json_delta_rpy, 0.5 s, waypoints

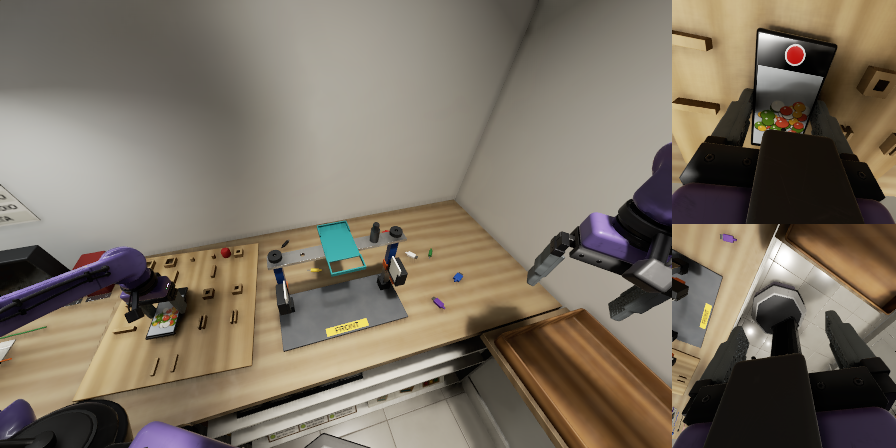R 407 -288 357, 0 0 -100, -34 -94 0, 94. L 341 561 38, 0 0 -100, 41 -91 0, 70. Base. Camera 130 19 683, 71 17 -69, 23 -97 0

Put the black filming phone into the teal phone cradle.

{"right": {"position": {"x": 0.0, "y": -0.1, "z": 0.1}}, "left": {"position": {"x": 3.5, "y": -14.6, "z": 35.0}, "rotation": {"roll": -0.1, "pitch": -0.1, "yaw": -0.2}, "grip": 0.64}}
